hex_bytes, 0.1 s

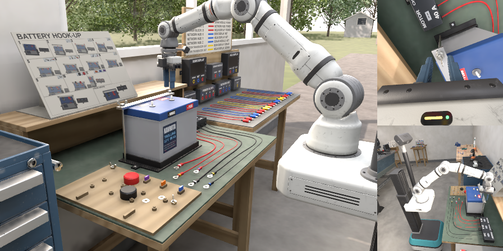R -80 238 1355, 0 100 0, 65 0 -76, 29. Base. Camera 487, 0 30 96, 100 -1 0

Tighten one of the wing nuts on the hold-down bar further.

7B08197B18067FF75FBD9800800800
